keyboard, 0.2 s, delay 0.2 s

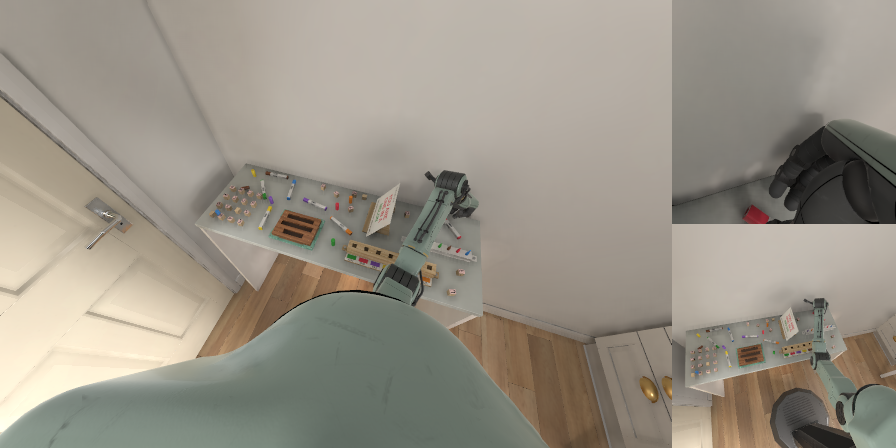R 446 698 530, 1 100 1, 94 -1 34, 21, tips 20 36 149, 31 77 150, 8 76 150, -13 48 80. Base. Head 13 55. Camera 747, 0 82 57, 100 0 0

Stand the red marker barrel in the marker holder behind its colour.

> f12 s1 z2
